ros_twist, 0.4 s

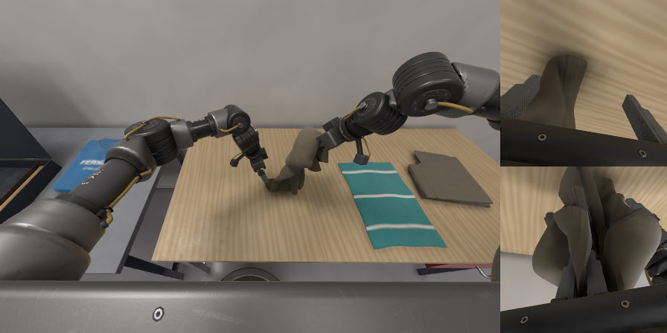R 522 -218 1103, 41 29 -87, -58 82 0, 9. L 568 -53 913, 7 -33 -94, 98 21 0, 110. Base. Head 0 52. Camera 126 0 1497, 62 0 -79, 0 -100 0

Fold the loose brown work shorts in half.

right_twist: {linear: {x: 0.000, y: 0.000, z: 0.000}, angular: {x: 0.00, y: 0.00, z: 0.00}}
right_gripper: {position: 0.005}
left_twist: {linear: {x: -0.001, y: -0.013, z: -0.030}, angular: {x: 0.00, y: 0.00, z: -0.02}}
left_gripper: {position: 0.091}
cmd_vel: {linear: {x: 0.000, y: 0.000}, angular: {z: 0.000}}
head: {pan: 0.00, tilt: 0.00}
